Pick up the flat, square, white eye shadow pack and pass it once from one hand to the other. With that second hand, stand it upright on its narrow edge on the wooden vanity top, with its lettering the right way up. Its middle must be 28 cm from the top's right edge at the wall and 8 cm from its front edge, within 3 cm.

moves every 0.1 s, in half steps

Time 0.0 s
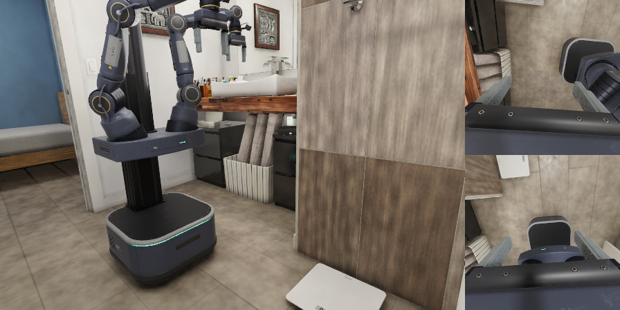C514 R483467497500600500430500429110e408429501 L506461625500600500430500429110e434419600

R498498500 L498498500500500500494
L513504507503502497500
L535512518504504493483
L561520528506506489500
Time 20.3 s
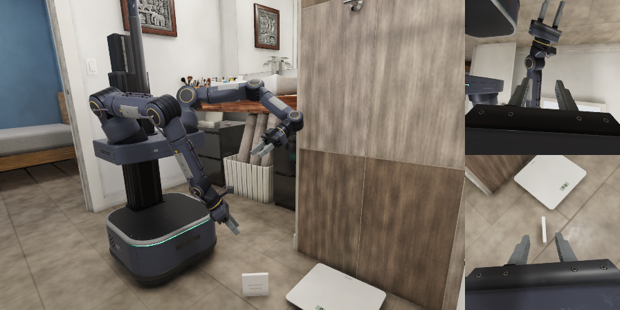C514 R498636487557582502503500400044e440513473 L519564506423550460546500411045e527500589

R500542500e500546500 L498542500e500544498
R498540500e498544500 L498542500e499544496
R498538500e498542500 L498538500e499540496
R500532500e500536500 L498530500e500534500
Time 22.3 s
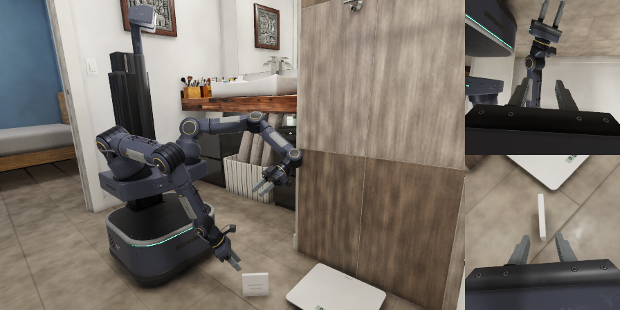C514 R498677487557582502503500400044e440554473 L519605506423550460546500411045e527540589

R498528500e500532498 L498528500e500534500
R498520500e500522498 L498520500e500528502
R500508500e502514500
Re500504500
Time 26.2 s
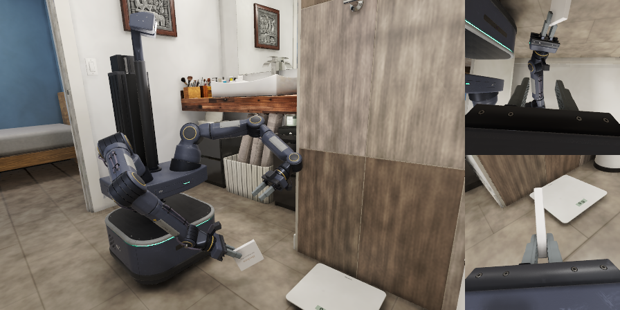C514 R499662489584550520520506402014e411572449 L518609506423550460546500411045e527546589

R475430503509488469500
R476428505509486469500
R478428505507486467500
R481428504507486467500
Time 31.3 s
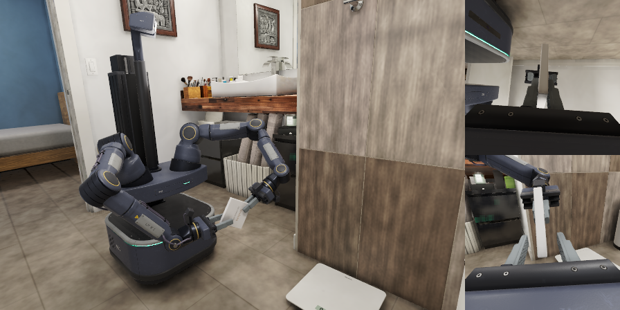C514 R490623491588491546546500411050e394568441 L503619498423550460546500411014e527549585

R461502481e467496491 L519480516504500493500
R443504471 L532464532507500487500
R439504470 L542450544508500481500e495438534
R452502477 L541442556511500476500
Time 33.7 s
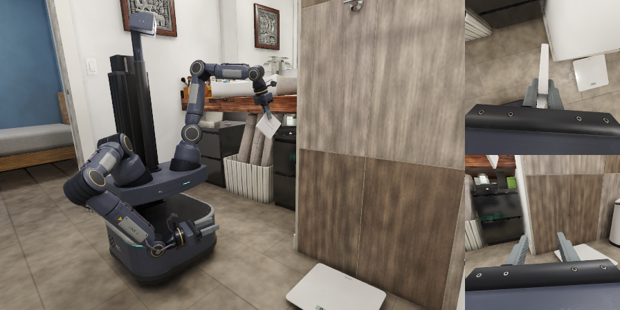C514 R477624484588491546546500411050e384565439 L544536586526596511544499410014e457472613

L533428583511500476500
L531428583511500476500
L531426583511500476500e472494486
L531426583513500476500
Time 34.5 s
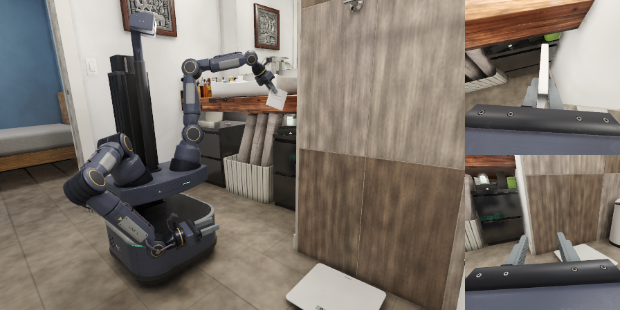C514 R477624484588491546546500411050e384565439 L558505622557578526543499410014e447470609

L529426584511498476500
L531432585511498478500
L534438585511500480500
L538452586510500482500
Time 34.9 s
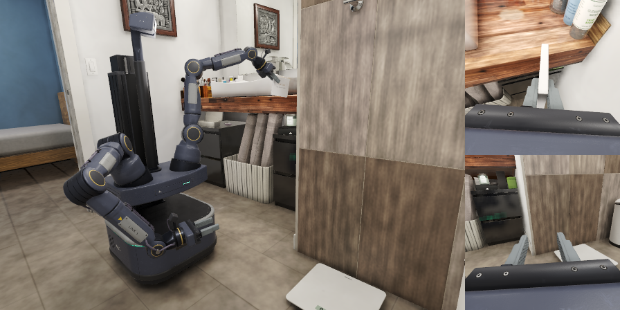C514 R477624484588491546546500411050e384565439 L566489643570564533543499410014e450470610

L542464587510500484500
L543480583507500487500
L545492584505500489500
L546502582504500491500
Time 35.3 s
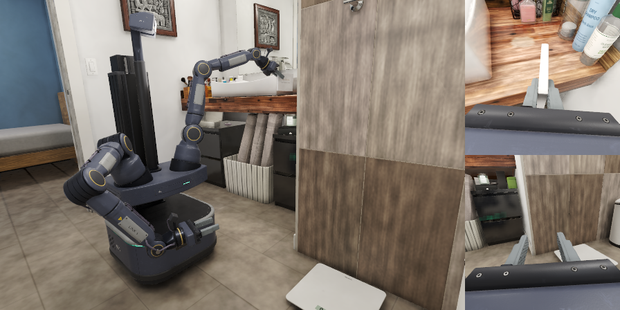C514 R477624484588491546546500411050e384565439 L575484659575556535543500410014e461473613

L544506581504500493500
L541512575503500495500
L537516565503498495500
L528520549
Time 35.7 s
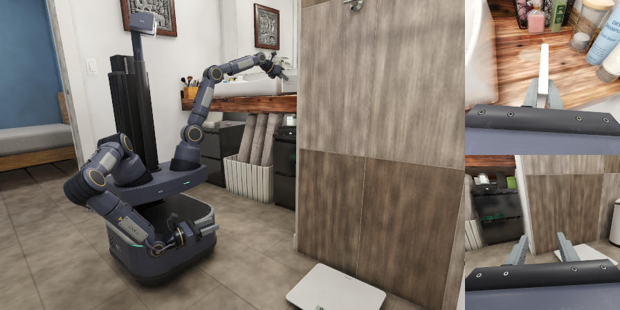C514 R477624484588491546546500411050e384565439 L585487675578552536542500409014e475479618

L516520528
L507514514500500498500
hold
hold
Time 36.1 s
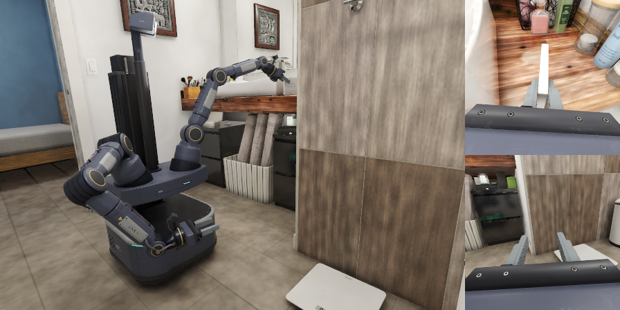C514 R477624484588491546546500411050e384565439 L588491681578550537543500410014e478481620

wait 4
L496496499
hold
hold
hold
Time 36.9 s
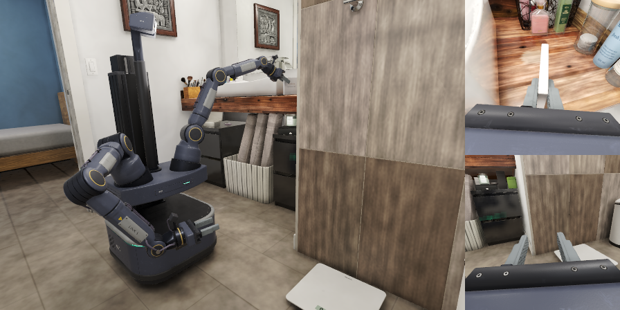C514 R477624484588491546546500411050e384565439 L588491681578550537543500410014e478480620

L498500500
L498504500
L497506497
L497508497
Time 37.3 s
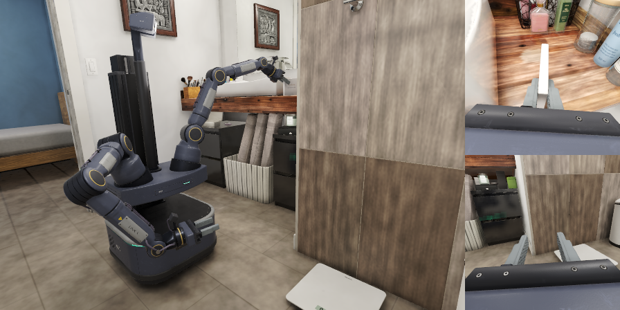C514 R477624484588491546546500411050e384565439 L588492681578550537543500410014e477480619

L498508498500500498500
L498498500500500500500
hold
L498498502
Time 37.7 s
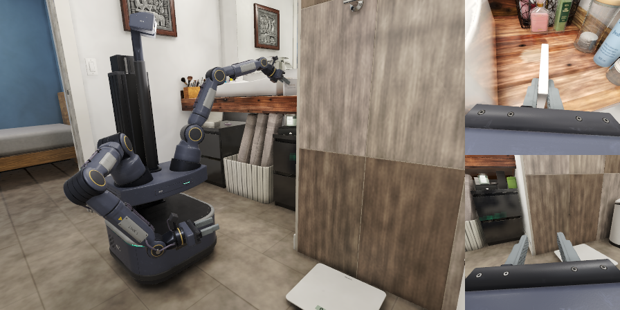C514 R477624484588491546546500411050e384565439 L588492680578550537543500410014e477480619

hold
hold
hold
L498498502500500500530
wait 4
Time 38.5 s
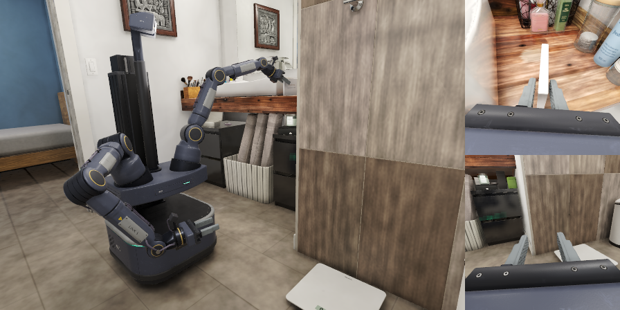C514 R477624484588491546546500411050e384565439 L588492681578550537543500410031e477480619

hold
hold
hold
L496494499
L487480495
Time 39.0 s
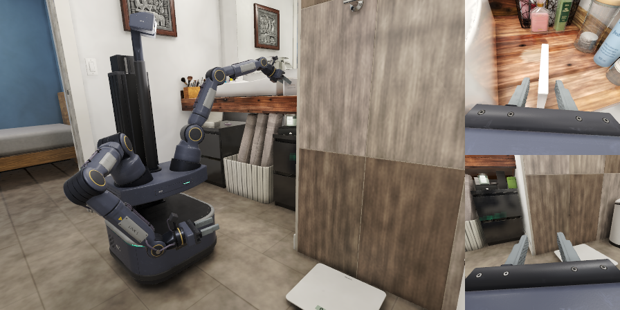C514 R477624484588491546546500411050e384565439 L588492680578550537543500410044e477480619

L474462488
L462446479
L453442471
L445444461
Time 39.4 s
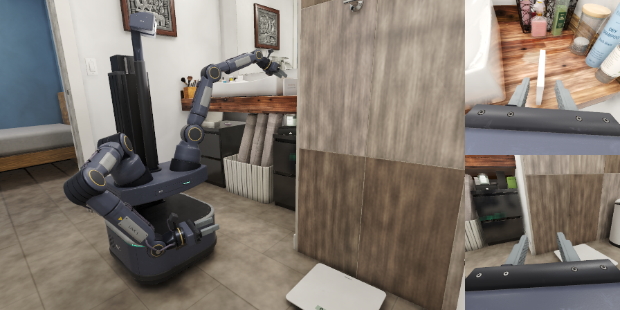C514 R477624484588491546546500411050e384565439 L579480675578550537543500410044e471476616

L444454457
L449462460
L462472469
L479486483500500500500
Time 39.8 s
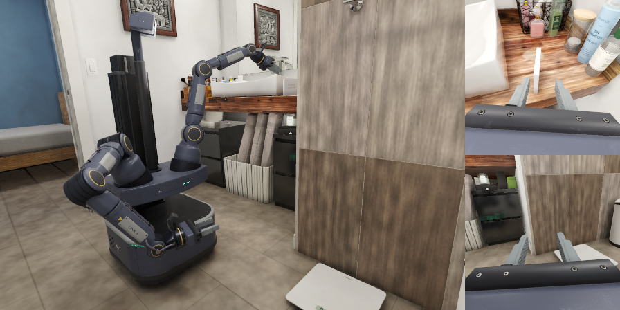C514 R477624484588491546546500411050e384565439 L570473668578550537543500410044e460472612

hold
hold
hold
hold
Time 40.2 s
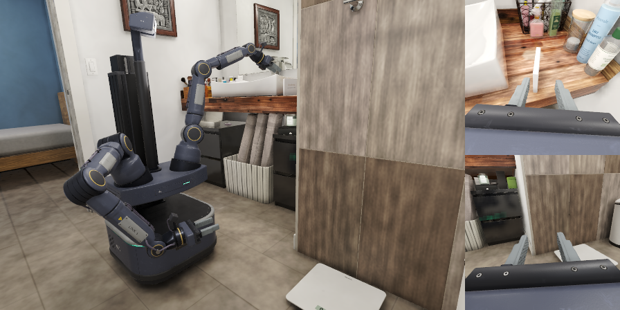C514 R477624484588491546546500411050e384565439 L570473667578550537543500410044e459472612

hold
hold
hold
L498498502
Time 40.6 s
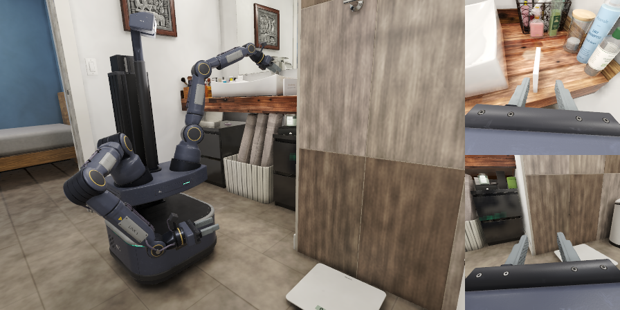C514 R477624484588491546546500411050e384565439 L570473667578550537543500410044e459472612

hold
hold
hold
hold
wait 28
done
